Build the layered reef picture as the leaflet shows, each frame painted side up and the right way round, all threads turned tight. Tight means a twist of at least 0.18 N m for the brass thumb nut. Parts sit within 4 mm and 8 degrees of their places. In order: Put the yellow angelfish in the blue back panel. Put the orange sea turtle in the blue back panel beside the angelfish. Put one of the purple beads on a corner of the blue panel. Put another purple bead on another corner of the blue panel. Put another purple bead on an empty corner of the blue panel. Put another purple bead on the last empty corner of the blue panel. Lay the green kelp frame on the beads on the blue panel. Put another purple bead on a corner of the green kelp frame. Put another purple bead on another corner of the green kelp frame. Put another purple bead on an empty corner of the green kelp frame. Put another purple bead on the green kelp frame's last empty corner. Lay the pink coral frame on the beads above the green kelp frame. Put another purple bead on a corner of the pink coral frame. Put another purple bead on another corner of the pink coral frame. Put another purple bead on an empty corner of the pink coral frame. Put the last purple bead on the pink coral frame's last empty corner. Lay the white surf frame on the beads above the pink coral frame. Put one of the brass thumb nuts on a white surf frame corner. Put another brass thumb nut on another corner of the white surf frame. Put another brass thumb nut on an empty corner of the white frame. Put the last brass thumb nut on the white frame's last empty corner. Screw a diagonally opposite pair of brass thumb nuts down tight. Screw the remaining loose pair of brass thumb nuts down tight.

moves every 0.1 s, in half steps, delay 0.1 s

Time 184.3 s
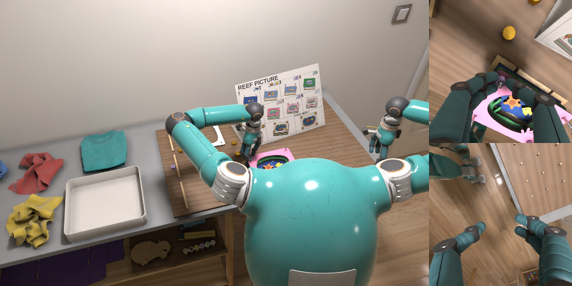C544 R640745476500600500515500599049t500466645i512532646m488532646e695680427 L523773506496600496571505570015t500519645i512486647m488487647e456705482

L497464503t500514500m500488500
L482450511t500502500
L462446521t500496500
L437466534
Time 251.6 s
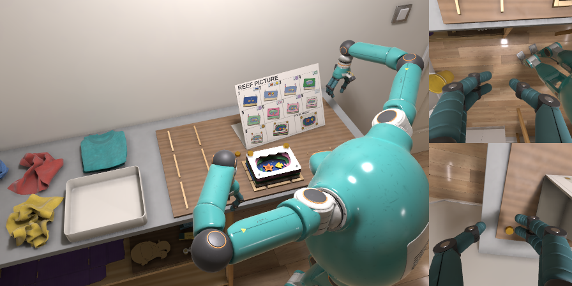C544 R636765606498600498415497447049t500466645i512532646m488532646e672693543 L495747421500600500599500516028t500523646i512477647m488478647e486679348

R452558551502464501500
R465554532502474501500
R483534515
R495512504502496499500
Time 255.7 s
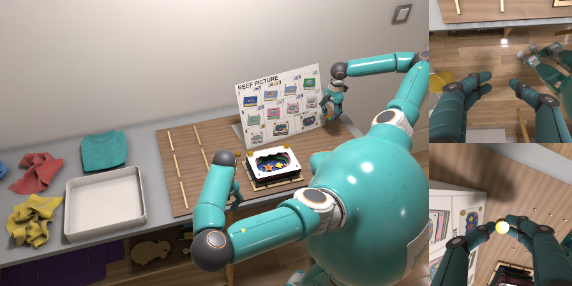C544 R613760550501600501570500429016t500484645i512516646m488518646e682684535 L495747421500600500599500516028t500523646i512477647m488478647e486679348

R443490412498430501500
R445494411498432501500
R443492412500434500500
R443492412499436498500
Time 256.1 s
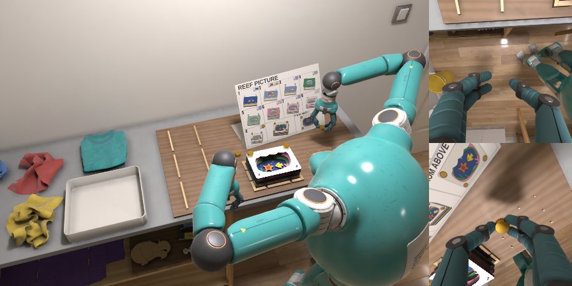C544 R601758531501600501596500473016t500484645i512516646m488518646e670689543 L495747421500600500599500516028t500523646i512477647m488478647e486679348

R445492411499438498500
R445492411498438499500
R443490412498442501500
R443492412500446500500e371518515
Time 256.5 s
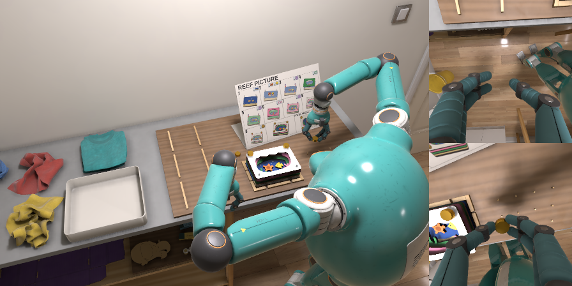C544 R588756512502600501598498520016t500484645i512516646m488518646e647695550 L495747421500600500599500516028t500523646i512477647m488478647e486679348

R443496412499450498500e364514502
R446500415499454498500
R456514429498464499500
R469524448498474501500
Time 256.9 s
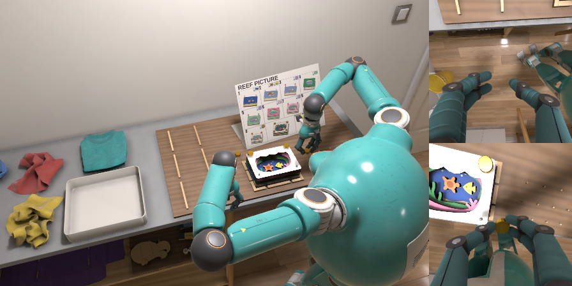C544 R576756493502600502584497553016t500484645i512516646m488518646e619699549 L495747421500600500599500516028t500523646i512477647m488478647e486679348

R485518475498486501500
R496506493
R500502500
R500500500501500502500
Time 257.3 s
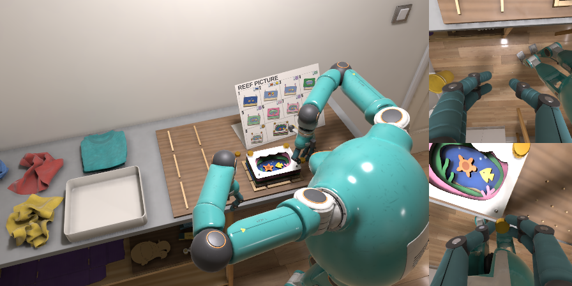C544 R573759488502600502579497561016t500484645i512516646m488518646e615702548 L495747421500600500599500516028t500523646i512477647m488478647e486679348

hold
R498500501
R490504503
R485508506501500498500
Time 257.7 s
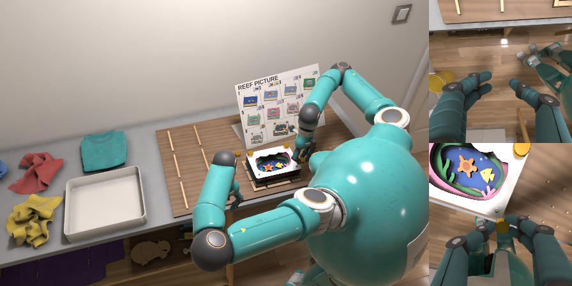C544 R572759489501600502579498561016t500484645i512516646m488518646e614702548 L495747421500600500599500516028t500523646i512477647m488478647e486679348

R483512507
R485514504502500499500
R490516503
R496518501
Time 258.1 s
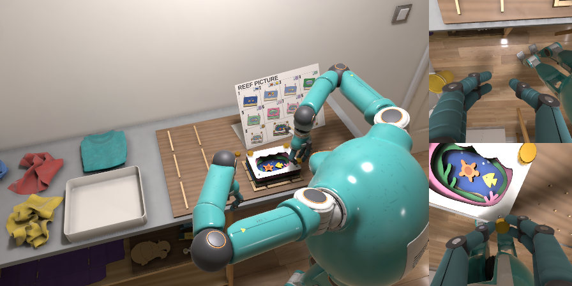C544 R569762490503600503579496561016t500484645i512516646m488518646e612704547 L495747421500600500599500516028t500523646i512477647m488478647e486679348

R500518500
R500516500
R500512500
R500508500500508500500
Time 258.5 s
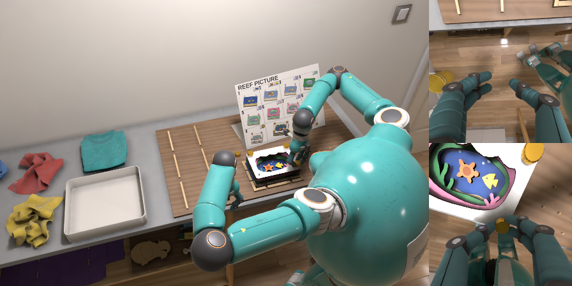C544 R569766490503600503579496561016t500484645i512516646m488518646e612706547 L495747421500600500599500516028t500523646i512477647m488478647e486679348

R498504501502548499500
R499502502502590499500
R499502502502610499500
R499502502499614498500
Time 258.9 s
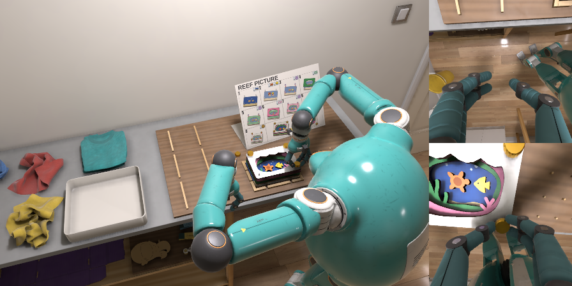C544 R569766490504600502598496520016t500484645i512516646m488518646e613707547 L495747421500600500599500516028t500523646i512477647m488478647e486679348

R499502502499616498500
R501502502502616499500
R501502502502614499500
R501502502501614498500e514500505
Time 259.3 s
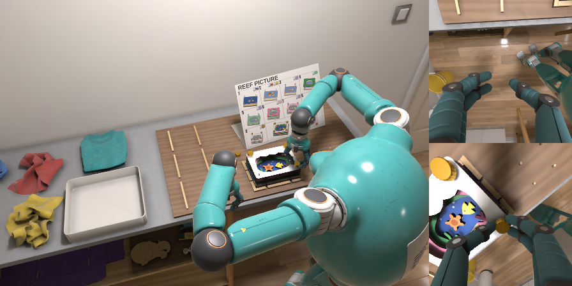C544 R569766491504600499579496439016t500484645i512516646m488518646e616709548 L495747421500600500599500516028t500523646i512477647m488478647e486679348

R501502502499616498500
R500502500502614499500
R500502500502614499500
R500502500502616499500
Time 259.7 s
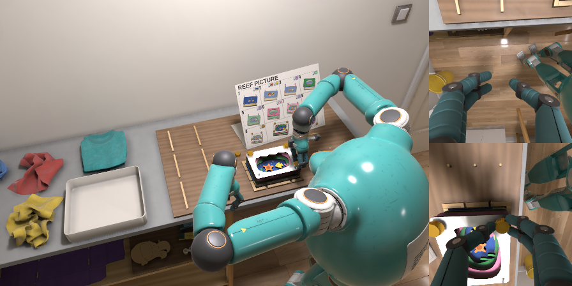C544 R570766491502600496506496400016t500484645i512516646m488518646e619709548 L495747421500600500599500516028t500523646i512477647m488478647e486679348

R500502500500616500500
R500502500500616500500
R500502500501616498500
R498502499501614498500
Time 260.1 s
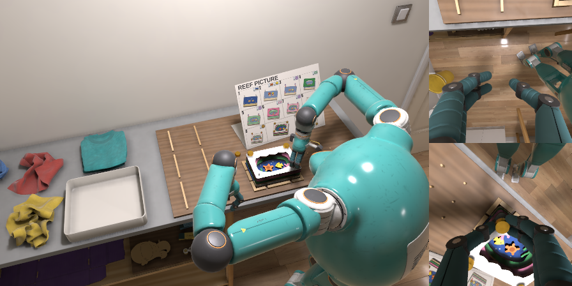C544 R570766491497600496429495430016t500484645i512516646m488518646e620711549 L495747421500600500599500516028t500523646i512477647m488478647e486679348

R498502499501616498500
R498502501502614499500
R498502501502614499500
R498502499501616498500
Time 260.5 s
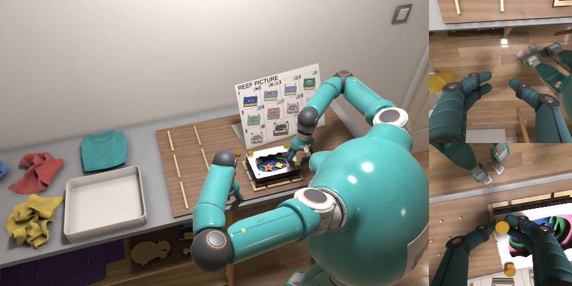C544 R570766490496600499400496508016t500484645i512516646m488518646e619713548 L495747421500600500599500516028t500523646i512477647m488478647e486679348

R498502499501614498500
R498502501502614499500e486506495
R498502501502616499500
R496502501501616498500
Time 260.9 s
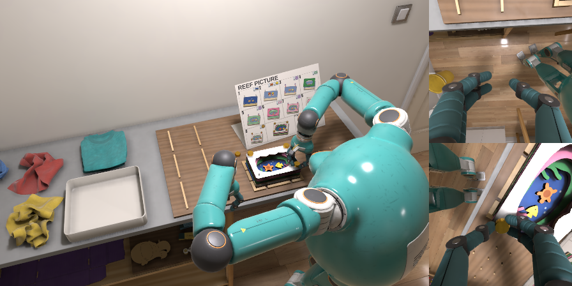C544 R570766489496600503441496581016t500484645i512516646m488518646e616715547 L495747421500600500599500516028t500523646i512477647m488478647e486679348

R496502501501614498500
R496502501501608498500
R498502501500568500500
R500502500500524500500
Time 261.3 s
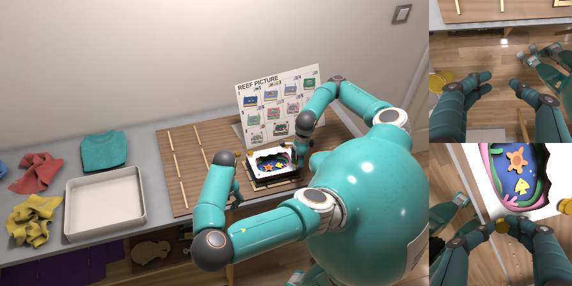C544 R569767490500600504517496599016t500484645i512516646m488518646e613717546 L495747421500600500599500516028t500523646i512477647m488478647e486679348

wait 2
Rt500508497i500494498m500493498
R500500500t500503499i500498499m500497499
Rt500499500i500501500m500501500
Rt500498500i500502500m500502500
Rt500497500i500503500m500503500
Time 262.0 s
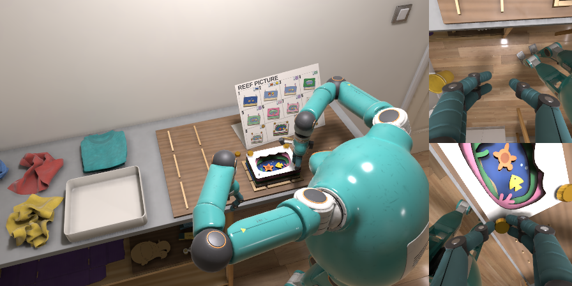C544 R569766490500600504521496598020t500482645i512517646m488520646e613717546 L495747421500600500599500516028t500523646i512477647m488478647e486679348

R500498500t500496500i500504500m500504500
R500482500500498500500t500487500i500514500m500513500
R495466504500494500500t500487500i500514500
R468462519500478500500t500490500i500510500m500508500
R439466535498460501500
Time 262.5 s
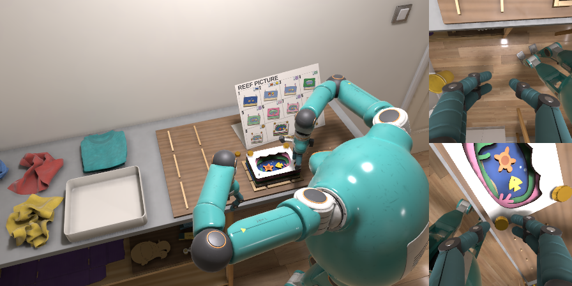C544 R568762490500600504517496598044t500470645i512530646m488531646e612713546 L495747421500600500599500516028t500523646i512477647m488478647e486679348

R420482547498446499500
R409498552498436499500
R407508553498428501500
R409510552499426502500
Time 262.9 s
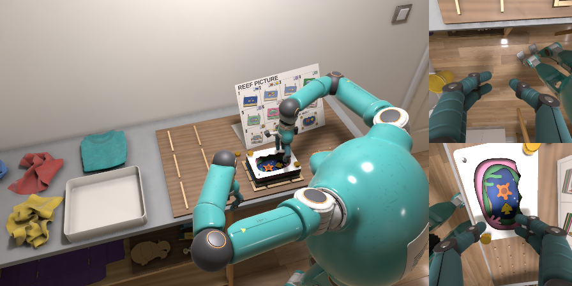C544 R550759501500600502475498597048t500467645i512532646m488532646e607711544 L495747421500600500599500516028t500523646i512477647m488478647e486679348

R412512551501426502500
R412512551501426502500e460490482
R410512552499424504500e457490479
R411516553499426504500e453496471
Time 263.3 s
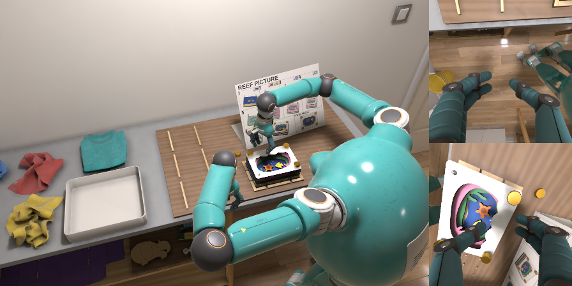C544 R531761512499600501427499569048t500467645i512532646m488532646e598710540 L495747421500600500599500516028t500523646i512477647m488478647e486679348

R412530551501430504500e449504466
R421548544501436504500
R446564531501450502500
R472562518503464503500
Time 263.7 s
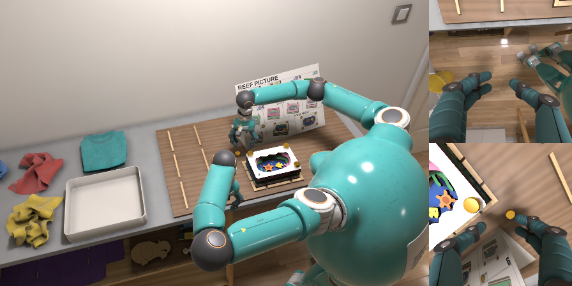C544 R514768522498600499403498526048t500467645i512532646m488532646e587713533 L495747421500600500599500516028t500523646i512477647m488478647e486679348

R489542505503480503500
hold
R500502500
hold
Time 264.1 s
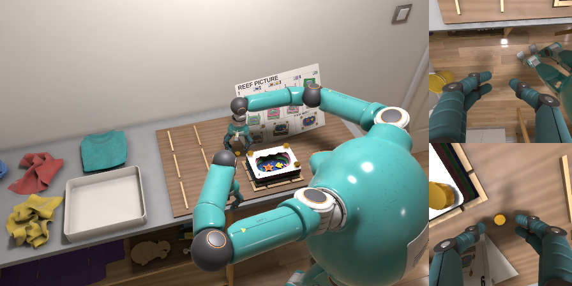C544 R511775524497600500401497514048t500467645i512532646m488532646e587715532 L495747421500600500599500516028t500523646i512477647m488478647e486679348

R500504500t500504500i500496500m500496500
R502514501t500505500m500495500
R505528503t500505500i500496500
R505534503t500505500i500496500m500496500
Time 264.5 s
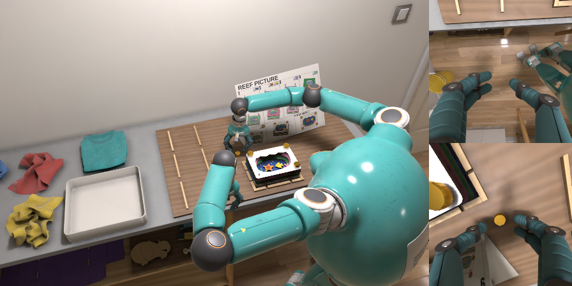C544 R512778524497600501401497514042t500471645i512529646m488529646e587717532 L495747421500600500599500516028t500523646i512477647m488478647e486679348

R502530501t500505500i500496500m500496500
R502520499t500505500i500496500m500496500
R500512500t500505500i500496500m500496500
Rt500505500i500496500m500496500
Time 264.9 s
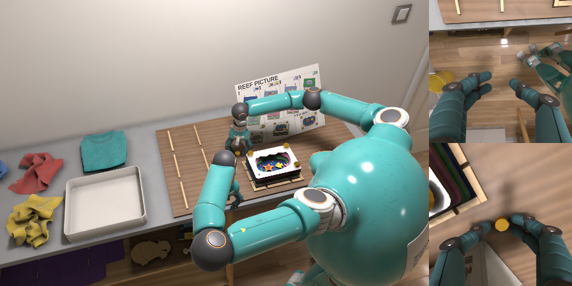C544 R512783524497600501401497514031t500476645i512525646m488524646e588720531 L495747421500600500599500516028t500523646i512477647m488478647e486679348

Rt500505500i500496500m500496500
Rt500505500i500496500m500496500
Rt500505500i500496500m500496500
Rt500505500i500496500m500496500
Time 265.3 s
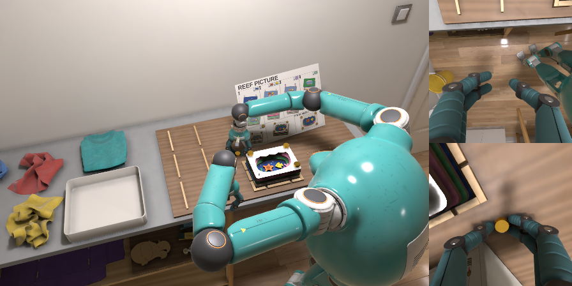C544 R512784524497600501401497514021t500482645i512520646m488520646e588720531 L495747421500600500599500516028t500523646i512477647m488478647e486679348

Rt500499500i500496500m500496500
Rt500503499i500498500m500498500
Rt500509496i500495498m500495498
Rt500514494i500492497m500492497
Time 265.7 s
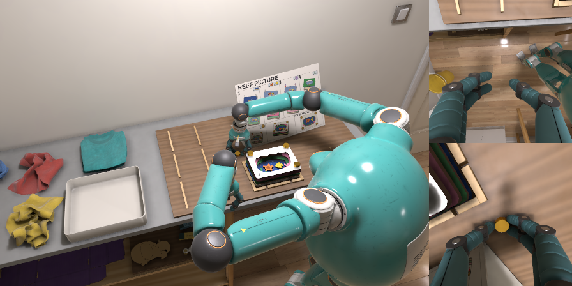C544 R512784524497600501401497514019t500483646i512518647m488518647e588720531 L495747421500600500599500516028t500523646i512477647m488478647e486679348

hold
R500496500t500513495i500491497m500491497
R500482500m500490497
R498464494i500490497
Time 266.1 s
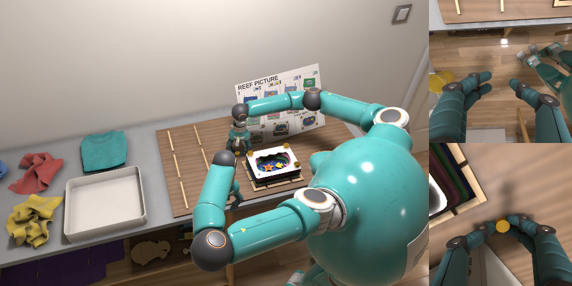C544 R512783524497600501401497514016t500485645i512518646m488518646e588719531 L495747421500600500599500516028t500523646i512477647m488478647e486679348

R493450469
R487442445499494498500e478466489
R486440448499460498500e476462488
R491442461502422499500e483464490
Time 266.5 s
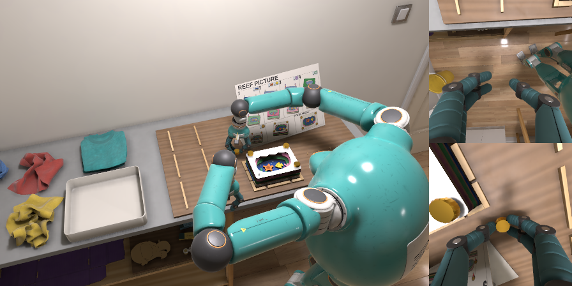C544 R510772517498600500400498509016t500485645i512518646m488518647e584712530 L495747421500600500599500516028t500523646i512477647m488478647e486679348

R506454467502402499500e493472498
R516464467501396498500e501478504
R522478467501394498500e504486505
R522482465499394498500e505488505
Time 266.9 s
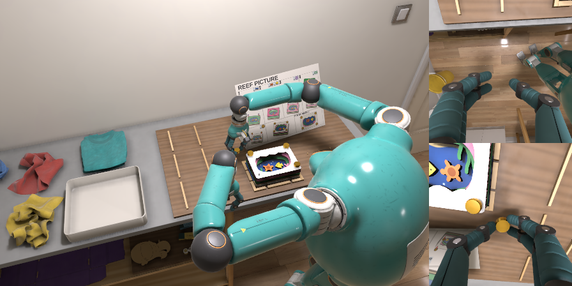C544 R512763509499600501420500440016t500485645i512518646m488518647e584708530 L495747421501600500599499516028t500523646i512477647m488478647e486679348

R522486465499396498500e505490503
R522490465499396498500e503494503
R522488465500394500500e502492501
R520490468499394498500e500492500
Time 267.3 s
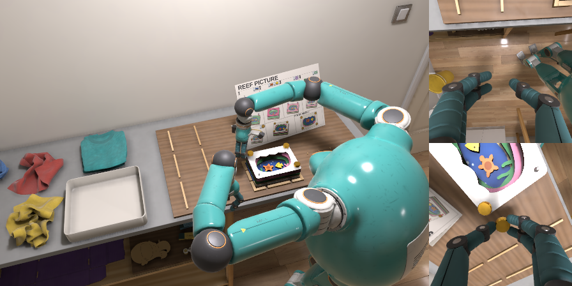C544 R517760501500600501486501401016t500485645i512518646m488518647e584706531 L495747421500600500599500516028t500523646i512477647m488478647e486679348

R520490468499396498500e500492500
R522494465498396499500e498496501
R520490466498394499500
R522490465498394499500
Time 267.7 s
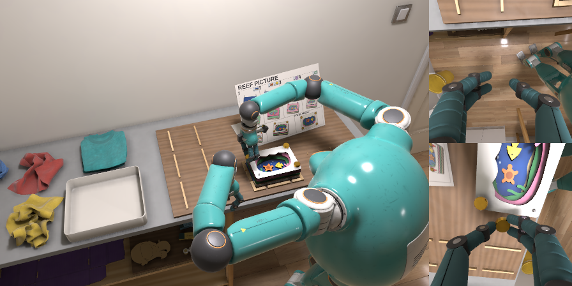C544 R521758494501600501561500421016t500485645i512518646m488518647e584704531 L495747421500600500599500516028t500523646i512477647m488478647e486679348

R523490463498396499500
R523492463498396499500
R526496458498394499500t500511496i500490496m500490496e494494493
R525500456498396499500e492494492
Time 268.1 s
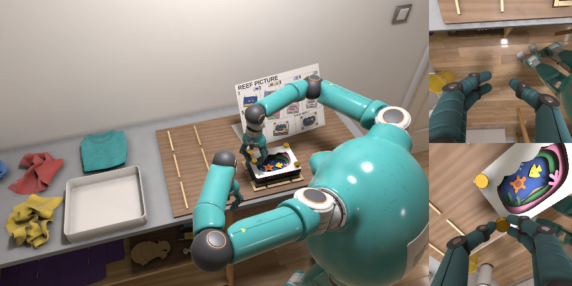C544 R526756486502600501599499487016t500485645i512518646m488518647e583704530 L495747421500600500599500516028t500523646i512477647m488478647e486679348

R522510461498410499500
R519518470498430499500
R510514485498460499500
R505506495
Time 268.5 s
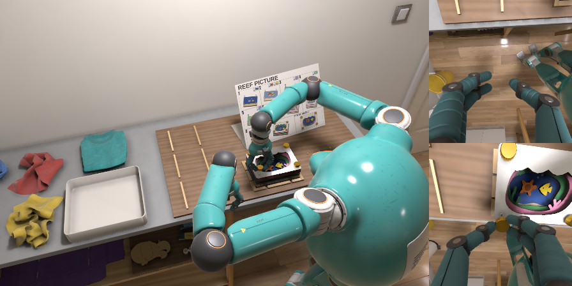C544 R530758478502600501589497546016t500484645i512517646m488517646e582705529 L495747421500600500599500516028t500523646i512477647m488478647e486679348

R500500500500498500500
hold
hold
R497508505501502502500
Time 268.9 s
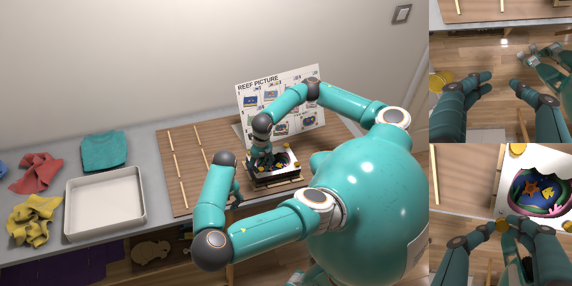C544 R530759478502600501587497548016t500484645i512517646m488517646e582705529 L495747421500600500599500516028t500523646i512477647m488478647e486679348

R495516512
R495520512501500502500
R496518507
R499518502501500502500
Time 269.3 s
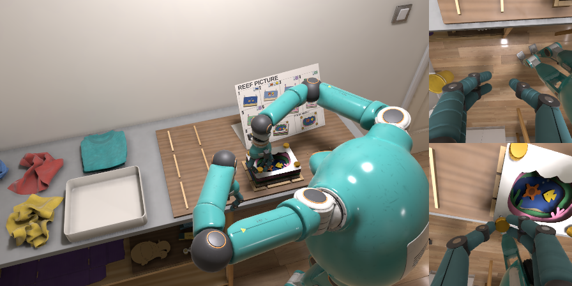C544 R529762480501600502588498548016t500484645i512517646m488517646e583707529 L495747421500600500599500516028t500523646i512477647m488478647e486679348

R498516501
R500514500
R500510500500508500500
R498504501502548499500
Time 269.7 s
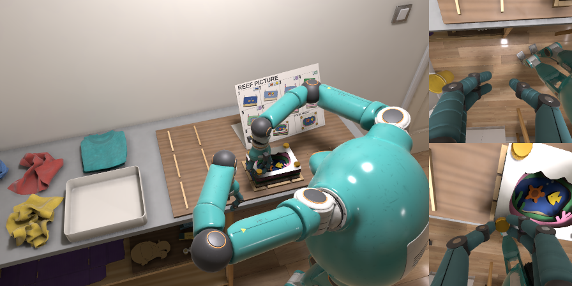C544 R529765480501600502588499547016t500484645i512517646m488517646e583709530 L495747421500600500599500516028t500523646i512477647m488478647e486679348

R497500503502590499500
R497500503502610499500
R497500503501616498500
R499500502499614498500e502504501
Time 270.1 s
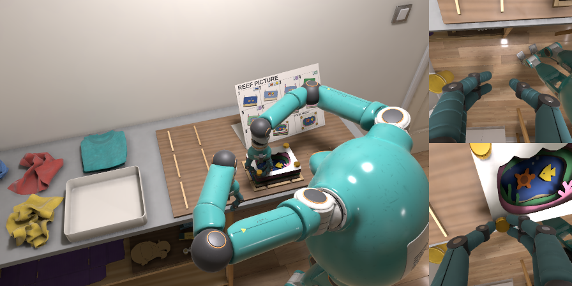C544 R529766481502600502599498484016t500485645i512518646m488518646e583711529 L495747421500600500599500516028t500523646i512477647m488478647e486679348

R499500504500616500500
R499500502502616499500
R501500502501616498500
R501500502502614499500
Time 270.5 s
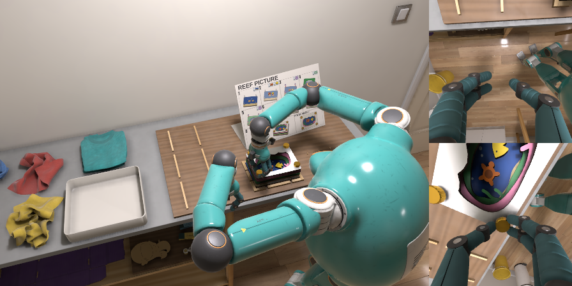C544 R529766481502600499552498414016t500485645i512518646m488518646e584712530 L495747421500600500599500516028t500523646i512477647m488478647e486679348

R501500502502616499500
R501500502502616499500
R501500502499616498500
R500500500499616498500
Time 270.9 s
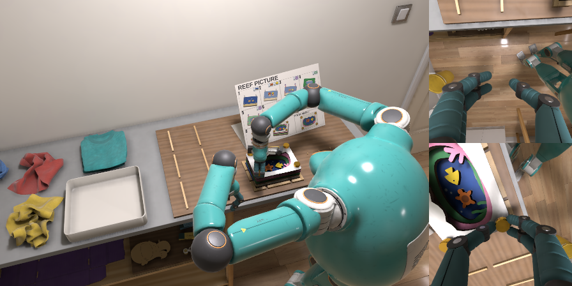C544 R530766482501600498469499405016t500485645i512518646m488517646e586715531 L495747421500600500599500516028t500523646i512477647m488478647e486679348

R500500500502616499500e505504503
R500500500502614499500
R500500500502614499500
R499500498502616499500
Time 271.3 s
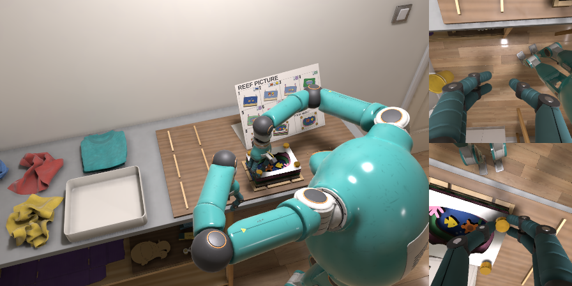C544 R531766481499600498408498461016t500485645i512518646m488517646e586717531 L495747421500600500599500516028t500523646i512477647m488478647e486679348

R499500498500616500500
R499500498499616498500
R499500498501616498500
R498500499501614498500e495498497
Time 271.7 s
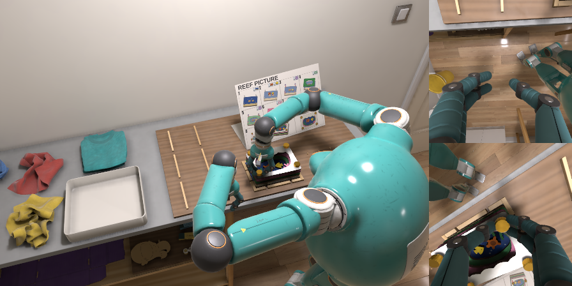C544 R531766480498600499411499545016t500484646i512517646m488517646e586720530 L495747421500600500599500516028t500523646i512477647m488478647e486679348

R498500499502616499500e494482502
R498500499502616499500
R498500499502616499500
R496500499501614498500
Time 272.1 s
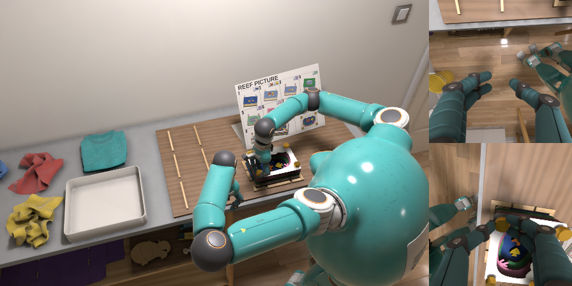C544 R530766480498600501476498597016t500484646i512517646m488517646e585720529 L495747421500600500599500516028t500523646i512477647m488478647e486679348

R496500499499606498500t500513495i500492498
R498500501500568500500
R500500500500526500500
hold
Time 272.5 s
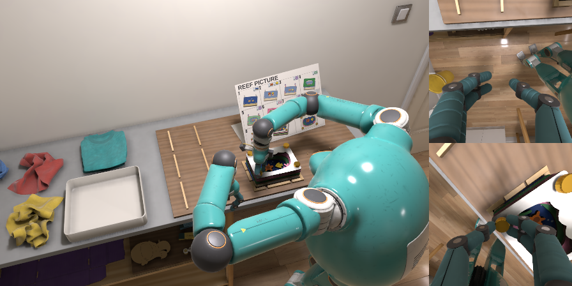C544 R530766480499600502537499593016t500484646i512517646m488517646e584722528 L495747421500600500599500516028t500523646i512477647m488478647e486679348

hold
Rt500510496i500493498m500493498 Lt500501500i500499500m500499500
R500498500t500503499i500498499m500498499
Rt500499500i500501500m500501500 Lt500501500
Rt500498500i500502500m500502500 L501500502m500499500
Rt500497500i500503500m500503500 L505502517500496500500
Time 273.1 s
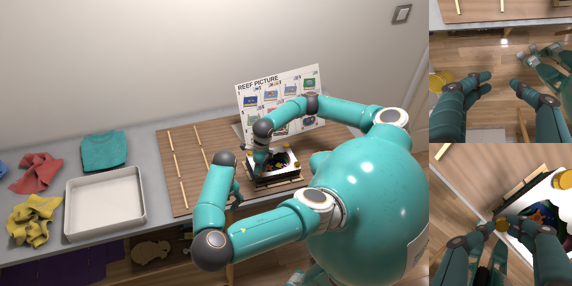C544 R530766480499600502538499593020t500482646i512519646m488519646e584722528 L495747421500600500599500516030t500524646i512477647m488477647e486679348

R500496500t500496500i500504500m500504500 L513504538500492500500
R500484500500498500500t500494500i500505500m500505500e497480503 L519506563500486500500
R502470501500490500500i500503500m500502500e498456509 L525506582500480500500
R517462508500458500500i500501500e507448519 L528508596500476500500
